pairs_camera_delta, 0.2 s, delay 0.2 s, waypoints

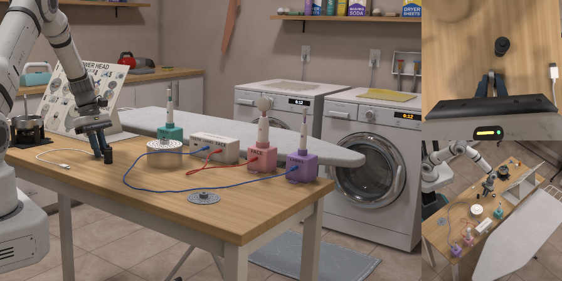R -346 39 1514, 27 96 0, -62 18 -76, 17. Base. Camera 434, 2 -97 -25

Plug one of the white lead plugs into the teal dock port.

position x=+0 y=-5 z=-1 rotation rx=+0.0 ry=-0.2 rz=-0.5 grip=-17 | base forward=-1 left=+0 turn_left=+0.0
